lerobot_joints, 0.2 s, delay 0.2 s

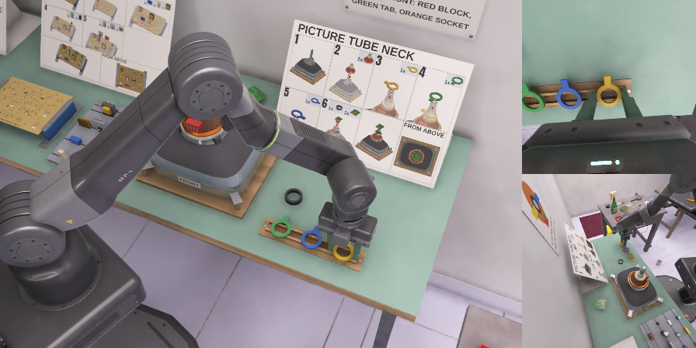R joints 31 60 72 0 48 -51, 529 -355 777, 0 0 -100, 34 -94 0, 45. Torso joints 441. Base. Camera -37 -731 1878, 42 46 -78, 71 -71 -4
{"j1.pos": 30.7, "j2.pos": 60.1, "j3.pos": 71.7, "j4.pos": 0.0, "j5.pos": 48.1, "j6.pos": -50.8, "grip.pos": 41, "t1.pos": 441.3, "forward.pos": 0.0, "left.pos": 0.0, "turn_left.pos": 0.0}

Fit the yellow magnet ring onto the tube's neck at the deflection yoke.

{"j1.pos": 30.7, "j2.pos": 59.2, "j3.pos": 71.7, "j4.pos": 0.1, "j5.pos": 49.1, "j6.pos": -50.8, "grip.pos": 31, "t1.pos": 441.4, "forward.pos": -0.2, "left.pos": 0.1, "turn_left.pos": 0.0}
